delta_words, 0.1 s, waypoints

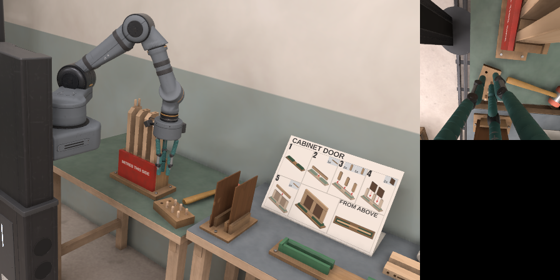R -95 629 1338, -2 100 1, -20 -1 98, 22. Base. Camera 1503, 4 34 94, 99 -12 0

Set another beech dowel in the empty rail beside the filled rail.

R right 31 down 42 near 15 ccw 3 tipright 1 open 1 B500500500
